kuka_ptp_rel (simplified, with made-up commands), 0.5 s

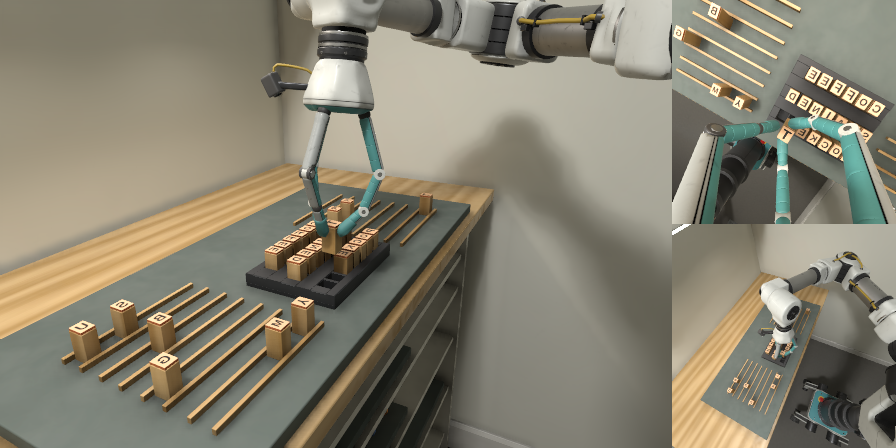R joints 94 51 -81 115 -83 89 -23, 434 -106 115, 1 16 -99, -3 -99 -16, 16, tips 0 -13 198, 14 6 198, -14 6 199. Torso joints 305. Base. Camera 154 386 339, 45 -82 -36, -88 -48 -1

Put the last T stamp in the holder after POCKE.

PTP_REL {A1 -0.46, A2 0.16, A3 -0.20, A4 0.03, A5 -0.22, A6 -0.19, A7 -0.45}
GRIP(1.0)
